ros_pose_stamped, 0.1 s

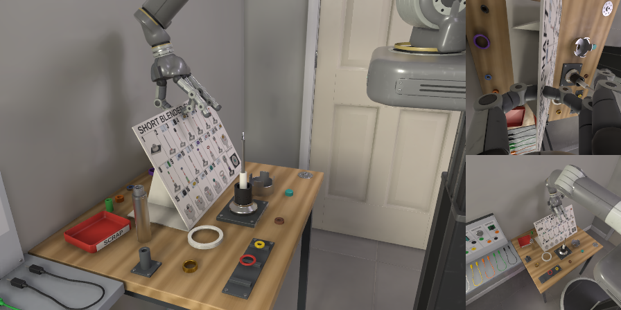R 675 -62 1024, -26 0 -96, -96 1 26, 0, tips 0 -15 158, 30 102 174, 0 9 159, -30 94 176. Base. Camera 155 885 1326, 33 -87 -38, -94 -35 -1
pose: {position: {x: 0.6752, y: -0.0618, z: 1.0241}, orientation: {x: 0.699, y: -0.703, z: -0.094, w: 0.094}}
gripper: {position: 0.0005}
thumb: {thumb_x: 0.0000, thumb_y: -0.0151, thumb_z: 0.1575}
index: {index_x: 0.0303, index_y: 0.1021, index_z: 0.1739}
middle: {middle_x: 0.0000, middle_y: 0.0087, middle_z: 0.1592}
ring: {ring_x: -0.0303, ring_y: 0.0943, ring_z: 0.1762}
base: {forward: 0.0000, left: 0.0000, turn_left: 0.000}

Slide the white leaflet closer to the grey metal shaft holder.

pose: {position: {x: 0.6733, y: -0.0727, z: 1.0239}, orientation: {x: 0.699, y: -0.703, z: -0.093, w: 0.093}}
thumb: {thumb_x: 0.0000, thumb_y: -0.0106, thumb_z: 0.1546}
index: {index_x: 0.0303, index_y: 0.1080, index_z: 0.1695}
middle: {middle_x: 0.0000, middle_y: 0.0036, middle_z: 0.1564}
ring: {ring_x: -0.0303, ring_y: 0.0941, ring_z: 0.1763}
